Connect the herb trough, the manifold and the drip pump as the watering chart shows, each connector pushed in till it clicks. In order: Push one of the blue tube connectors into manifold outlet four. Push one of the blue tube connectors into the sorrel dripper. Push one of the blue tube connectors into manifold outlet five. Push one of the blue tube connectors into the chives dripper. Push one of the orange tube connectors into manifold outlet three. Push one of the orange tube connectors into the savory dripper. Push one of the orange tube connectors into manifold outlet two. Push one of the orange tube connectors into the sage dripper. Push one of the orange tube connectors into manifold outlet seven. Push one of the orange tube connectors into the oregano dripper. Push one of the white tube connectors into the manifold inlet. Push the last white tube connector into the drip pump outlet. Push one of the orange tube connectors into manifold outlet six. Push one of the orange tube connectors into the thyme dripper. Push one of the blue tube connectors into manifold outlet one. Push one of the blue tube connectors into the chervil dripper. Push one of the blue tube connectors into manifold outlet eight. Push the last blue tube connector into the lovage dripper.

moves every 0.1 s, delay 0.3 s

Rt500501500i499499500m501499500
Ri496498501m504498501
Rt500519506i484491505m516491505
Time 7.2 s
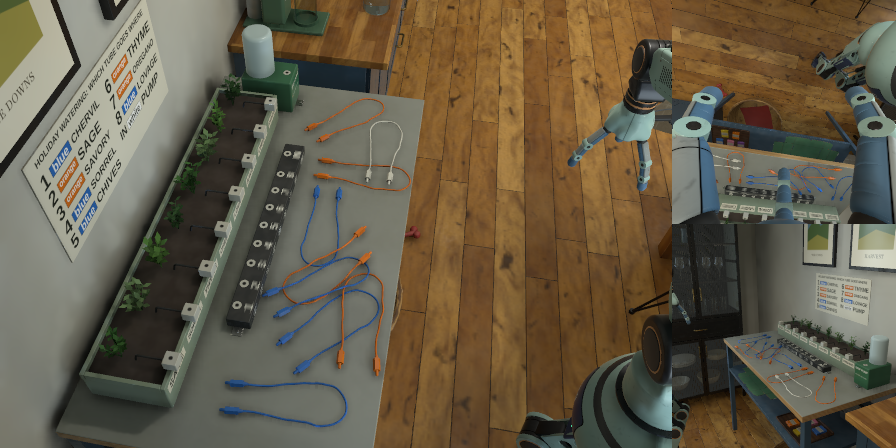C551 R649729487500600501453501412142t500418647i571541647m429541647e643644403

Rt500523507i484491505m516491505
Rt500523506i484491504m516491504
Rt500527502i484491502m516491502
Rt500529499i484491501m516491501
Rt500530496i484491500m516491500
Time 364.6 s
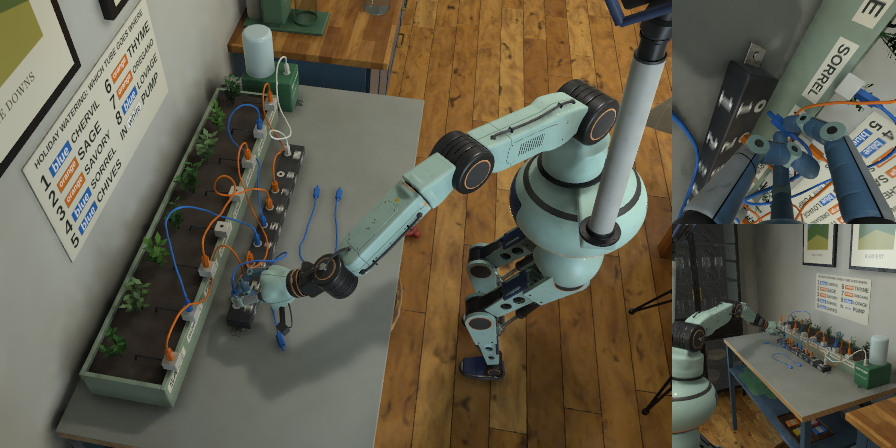C551 R450788441415551516450414510016t500527605i510501644m489501644e568723479

R500502500502500500500
R500504500503500499500
R500505499502500499500
R500505499502500500500
R500505499501500500500
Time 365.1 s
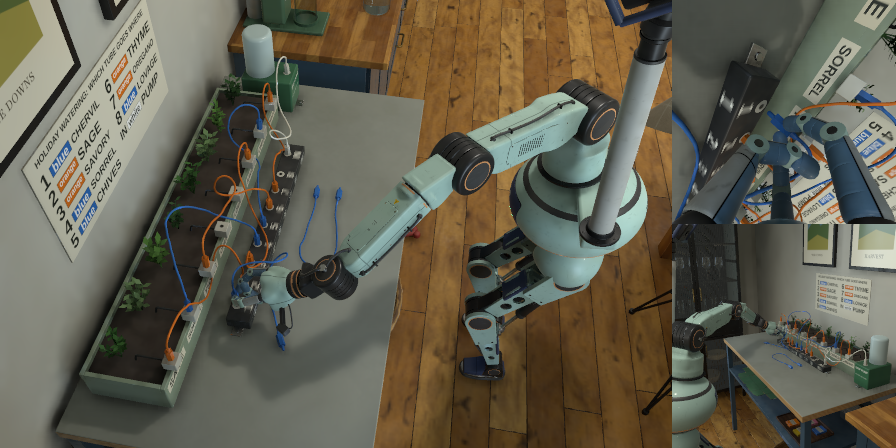C551 R450789441415551517450414509016t500527604i510501644m489501644e568724479

R500505500
R500505500
R500504500
R500504500
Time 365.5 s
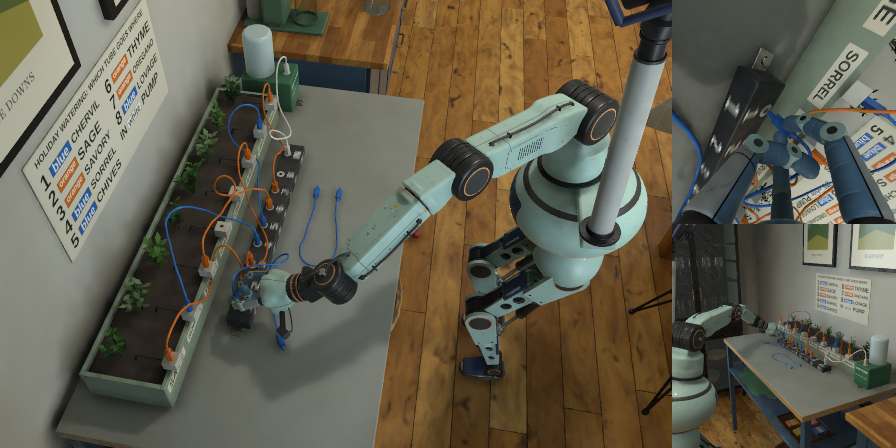C551 R450791441416551518450414507016t500527605i510501644m489501644e568727478

R500505500
R501506500
R501506500
R500506500
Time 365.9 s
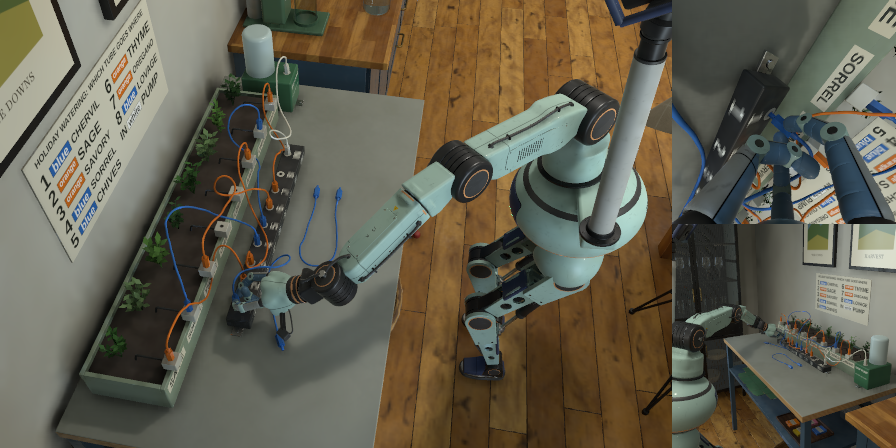C551 R450793441416551518450414507017t500527604i510502644m489502644e568729478

R499507500
R499507501
hold
R500500499
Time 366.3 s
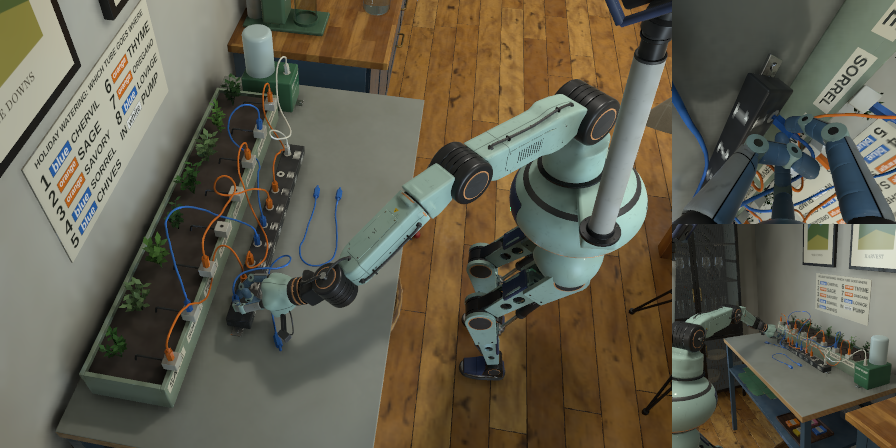C551 R450794441415550518450414507017t500527604i510504644m489504644e568730478

R500500499
hold
hold
hold
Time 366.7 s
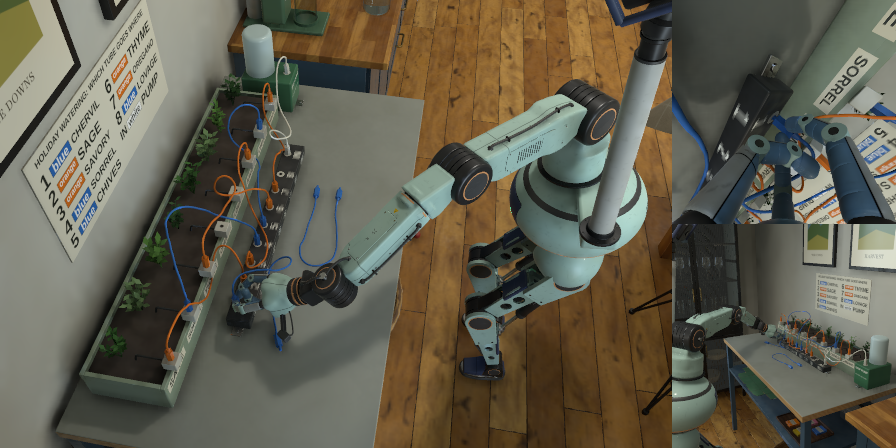C551 R450794441416551518450414507017t500527605i510504644m488504644e568731478

hold
hold
hold
hold
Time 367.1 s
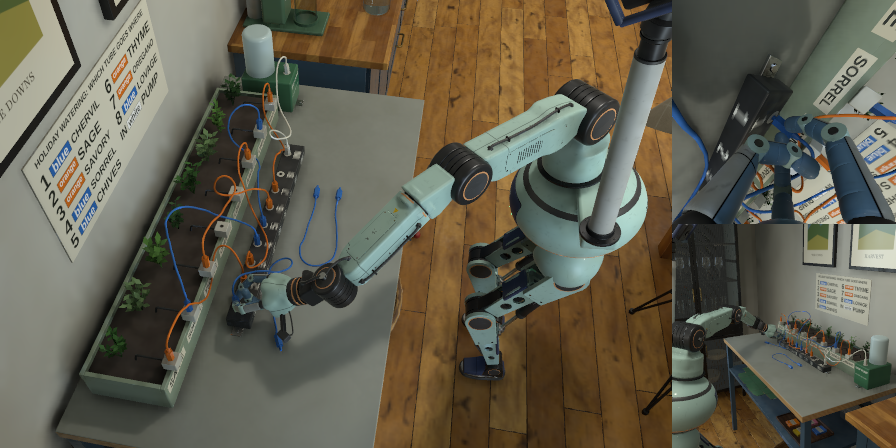C551 R450794441416551518450414507017t500527604i510504644m488504644e568730478

hold
R501501500t500499503i506503499m494503499
Rt500498500
Ri506503499m494503499
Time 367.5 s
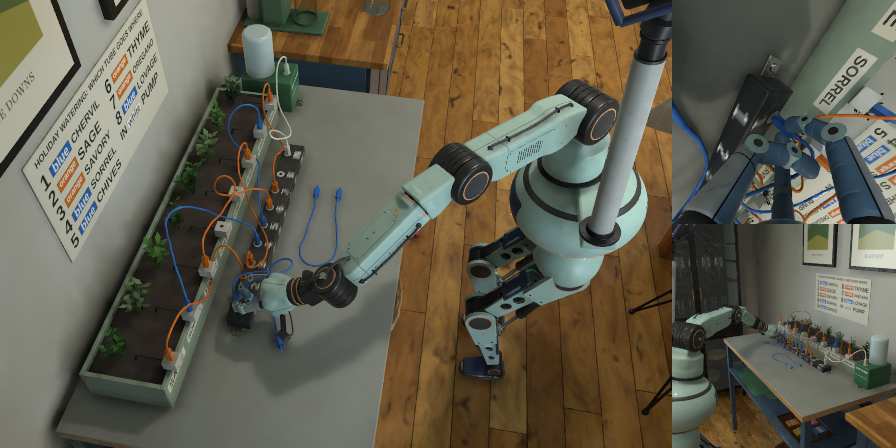C551 R450794441416551518450414507017t500527605i510504644m488504644e568730478

R500500500t500499499i507505501m493505501
Ri503503502m497503502
Ri501502503m500502503
Rt500500501i498501502m503500502
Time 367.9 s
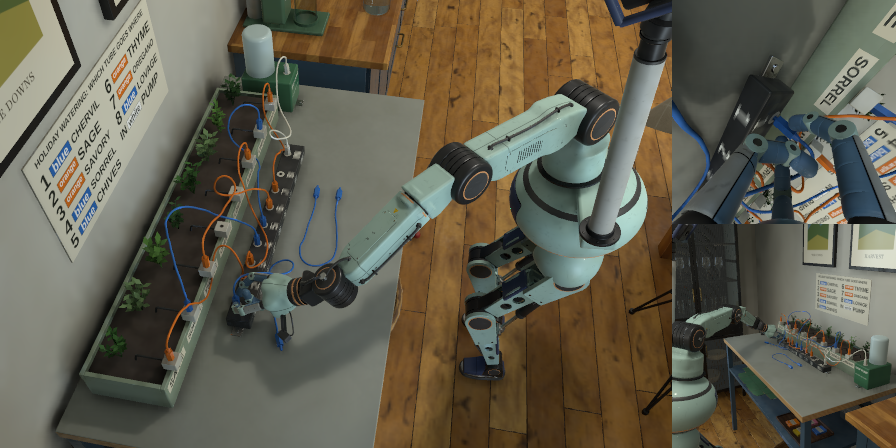C551 R450794441416551518450414507024t500525605i516506643m483506643e568730478

Ri498500502m503500502
Rt500500502
hold
Rt500501502
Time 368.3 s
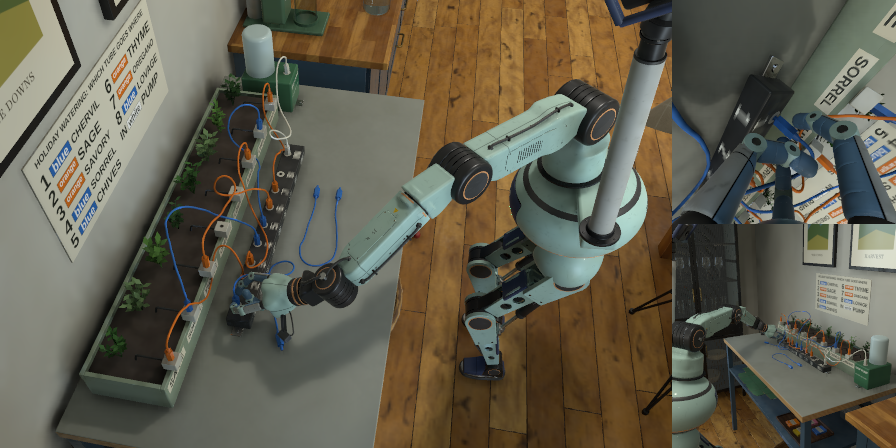C551 R450794441416551518450414507027t500525605i517509646m482509646e568730478

Rt500501503
hold
Rt500500501
R500499500
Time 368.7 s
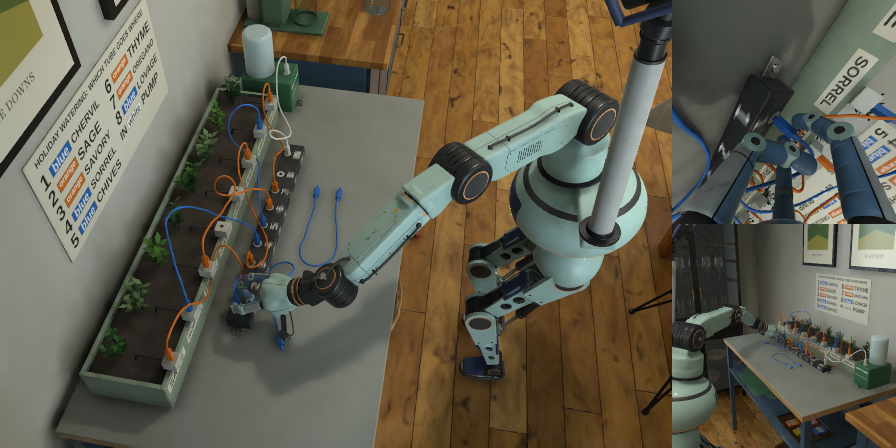C551 R450794441416551518450414507026t500526608i517509647m483509647e568730478

R498496501
R497492501
R497491501
R498492501
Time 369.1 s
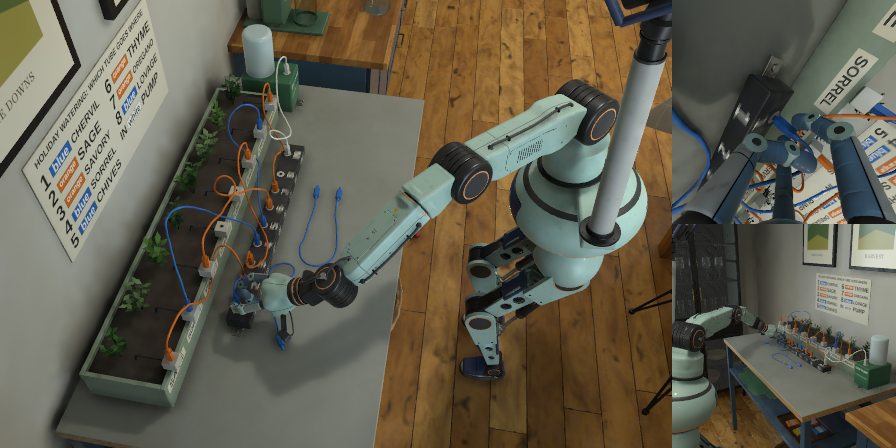C551 R450794441416551518450414507026t500526609i516509647m483509647e568730478

hold
hold
R500500500
hold
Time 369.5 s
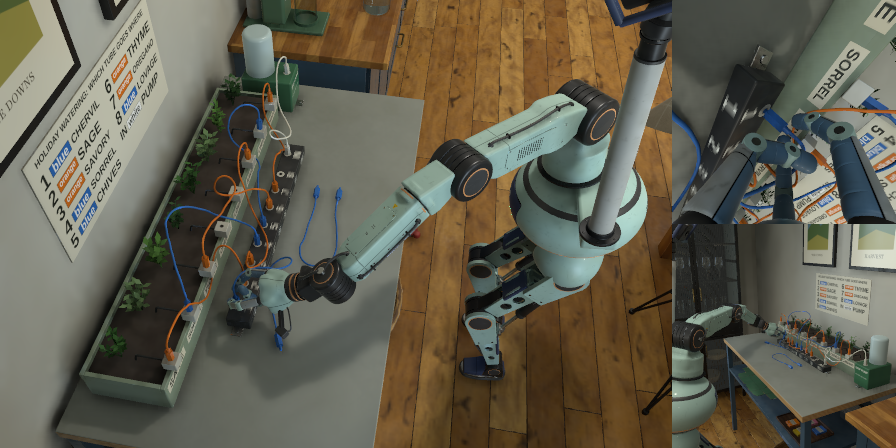C551 R449790442416551518450414507026t500526609i516509647m483509647e568728478

hold
hold
Rt500501497i488493495m512493495
Ri486492493m514492493
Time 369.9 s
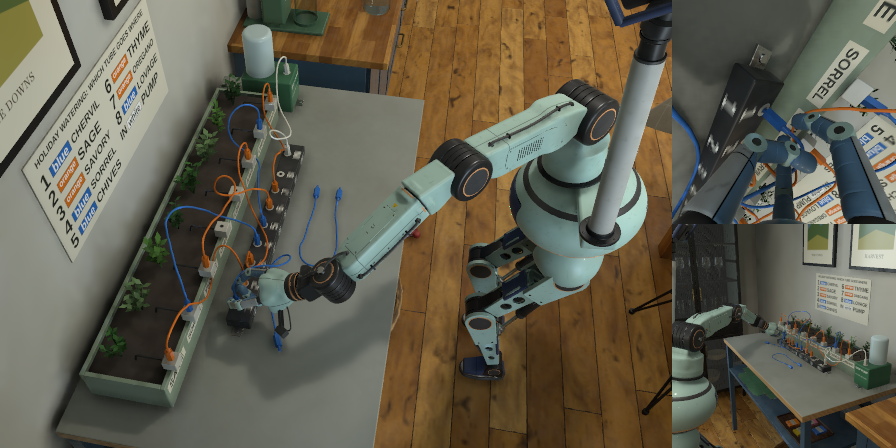C551 R449790442416551518450414507026t500526609i516509647m483509647e568728478

Ri486492492m514493492
Ri487493491m513493491
Ri486494491m514495491
Ri487496492
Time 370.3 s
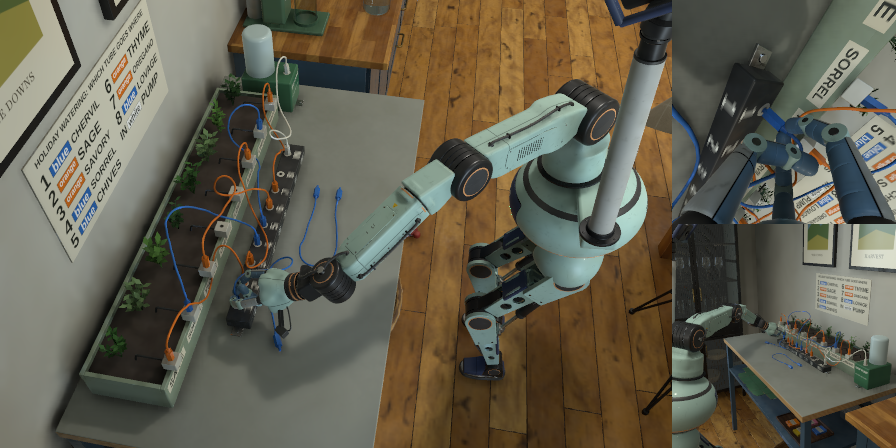C551 R449790442416551518450414507015t500527607i509504644m491504644e568728478

Rt500500499
Rt500500497
hold
hold
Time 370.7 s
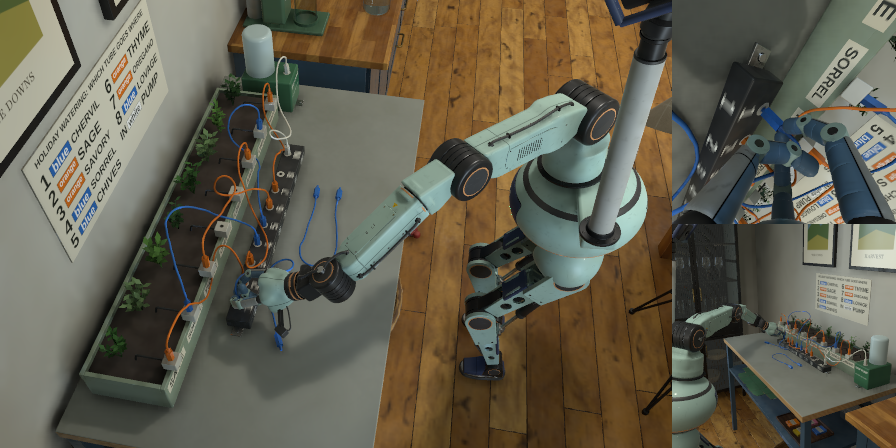C551 R449790442416551518450414507014t500527606i508502642m491502642e568728478

hold
hold
R499503500
R498505500
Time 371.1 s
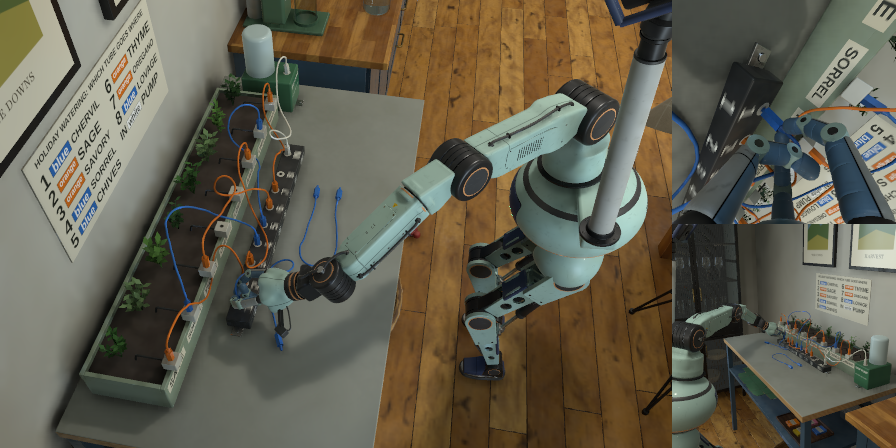C551 R449790442416551518450414507014t500527603i508502642m491502642e568728478

R499508500
R499511500
R499514501
R500517501
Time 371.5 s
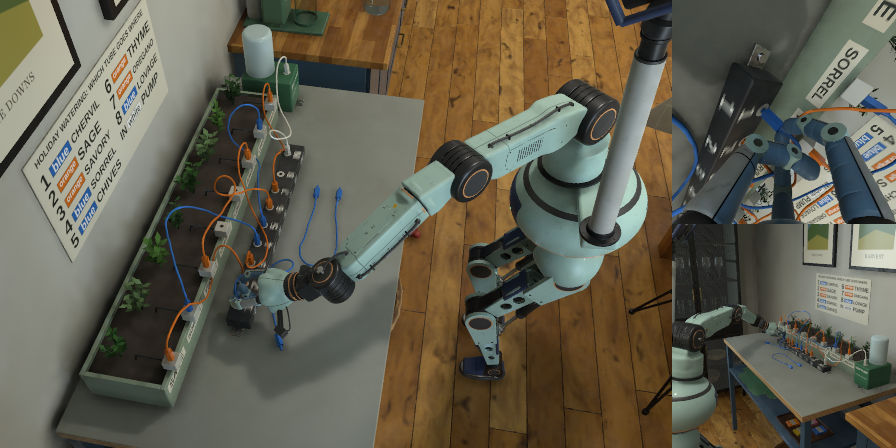C551 R448790442415550518450414507014t500527603i509503642m491503642e568729478

R500518501t500499499
R500516500
R500516501t500500499
R499513501
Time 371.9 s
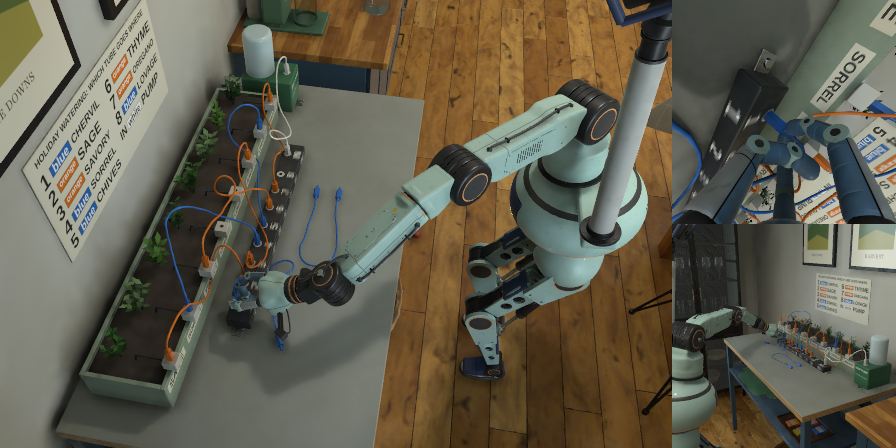C551 R448793442415550518450413507017t500527603i508507643m491507643e568732478

R499505501t500500501
R499497501
R499496500
R500499500
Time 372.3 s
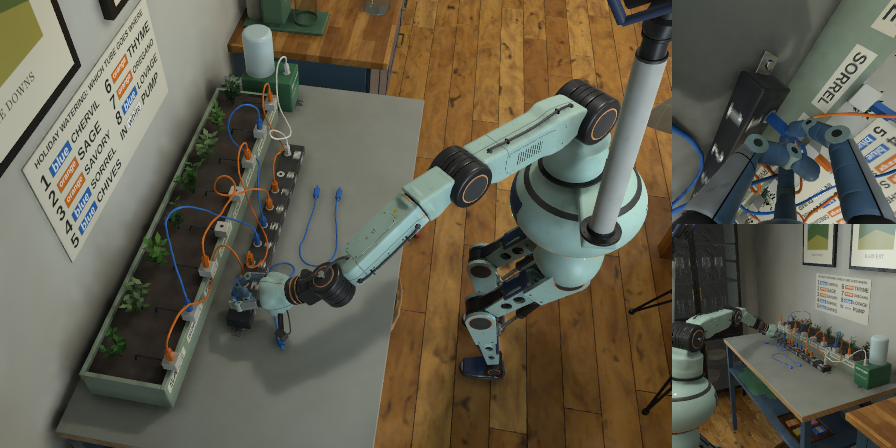C551 R448793442415550518451413507018t500527602i508509643m491509643e568733478

hold
hold
hold
hold
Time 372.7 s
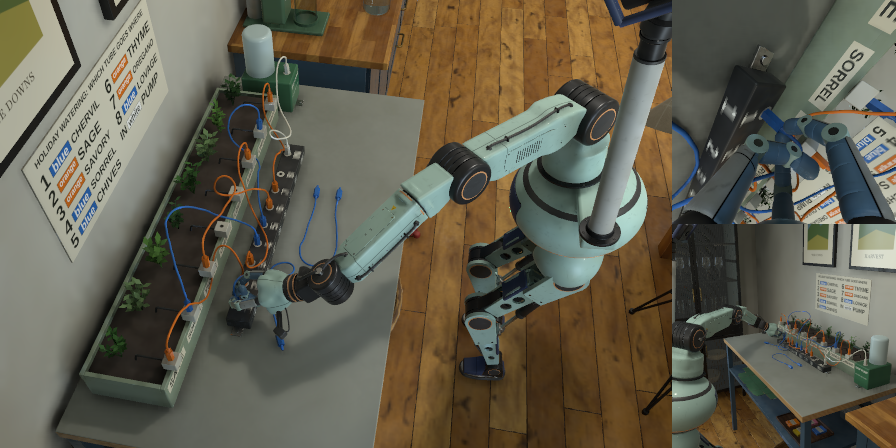C551 R448792442416551518450414507014t500526603i508503642m491503642e567731478

Rt500500499i491497495m510497494
Rt500499502i506504499m494504499
Rt500499503
Ri506504499m494504499
Rt500500503i509505501m493504500
Ri504503503m496503503
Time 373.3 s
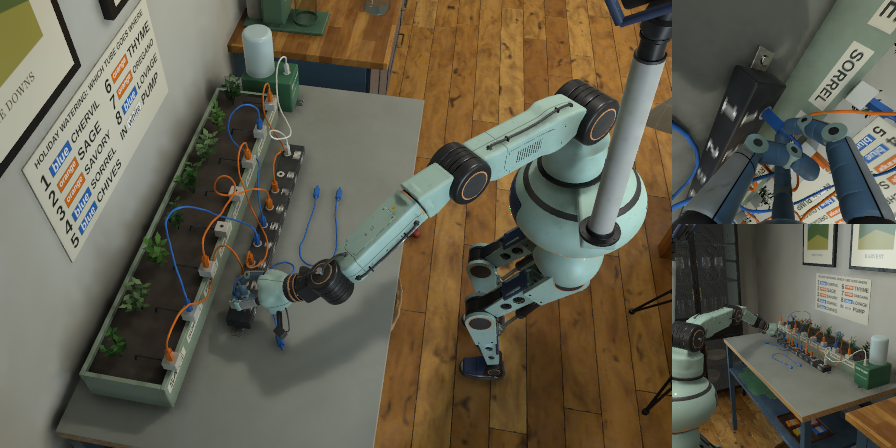C551 R448792442416551518450414507015t500526603i509504642m490503642e567731478

Ri499500503m501501503
Rt500500498i495498502m504499502
Ri497499502m503499502
Ri499500502m500501503
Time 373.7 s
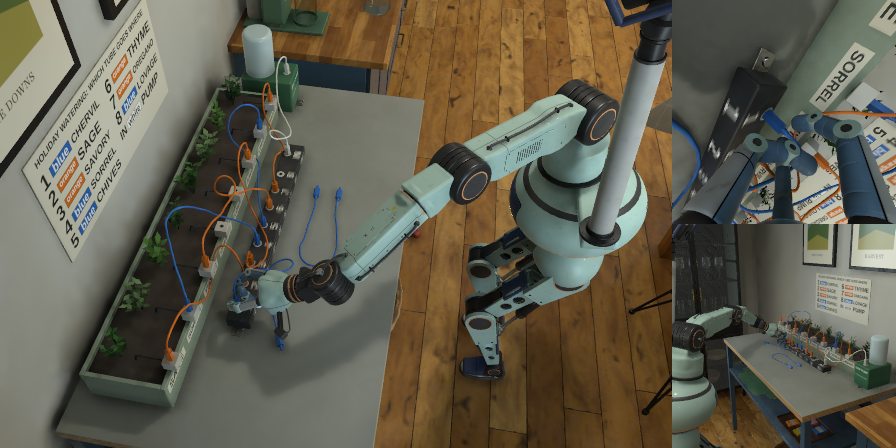C551 R448792442416551518450414507026t500526607i518509642m483508641e568731478

hold
hold
Rt500500501
hold
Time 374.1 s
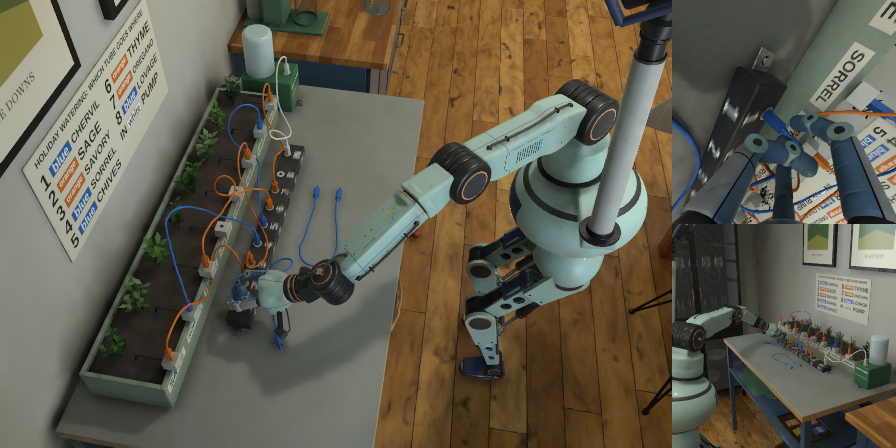C551 R448792442416551518450414507023t500526605i515508645m486508645e567731478

Rt500500502
R501499500t500500502
R507494499t500500503
R514488496
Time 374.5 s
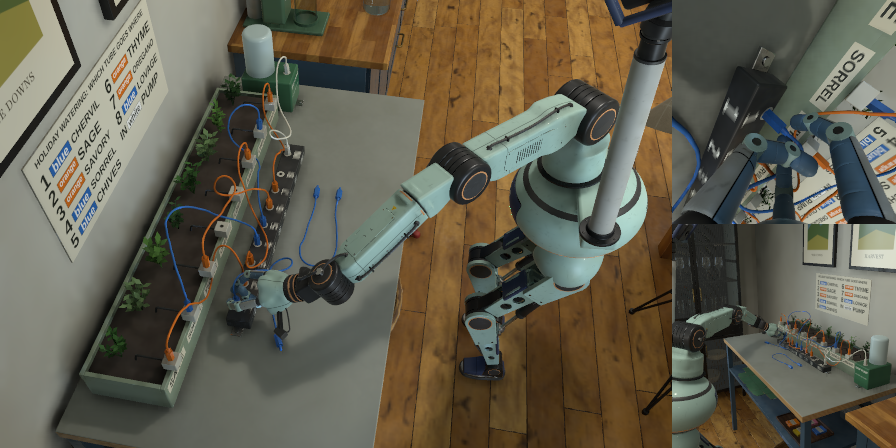C551 R448792442416551518450414507024t500526606i515508646m485509647e567731478

R527477494500500497500
R539470493499500493500
R546466493498500489500
R546467493498501486500
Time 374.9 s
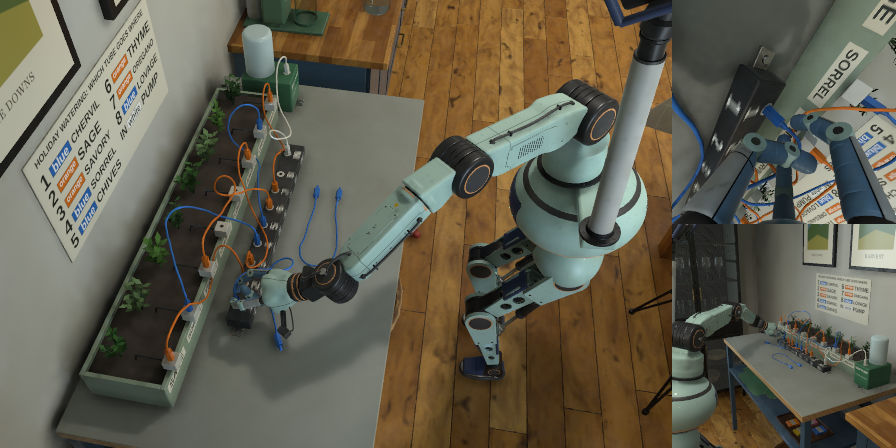C551 R451790441416551517450414507024t500526609i515508646m485509647e568724478

R534476495498501488500
R521485496499501493500
R510494498
R504498499
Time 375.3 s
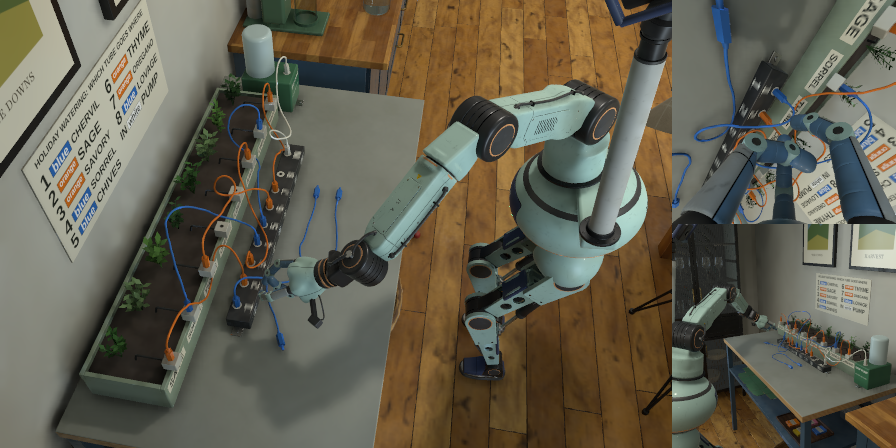C551 R470776438423562516439422509024t500526610i515508646m485509647e576698479

R500500500500500499500
hold
hold
hold
